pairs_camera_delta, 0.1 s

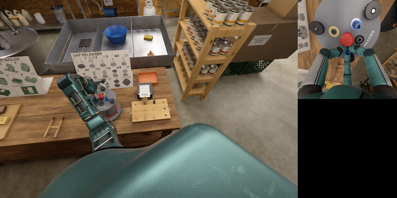R -328 -4 751, 0 54 84, -11 84 -53, 7, tips 0 -11 152, 10 6 152, -10 6 151. Base. Head -46 57. Camera 840, 0 -54 -84

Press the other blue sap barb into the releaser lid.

position x=+1 y=+3 z=+4 grip=+6 thumb thumb_x=+0 thumb_y=+20 thumb_z=-12 index index_x=-25 index_y=-17 index_z=-20 middle middle_x=+24 middle_y=-15 middle_z=-19 | base forward=+0 left=+0 turn_left=+0.0
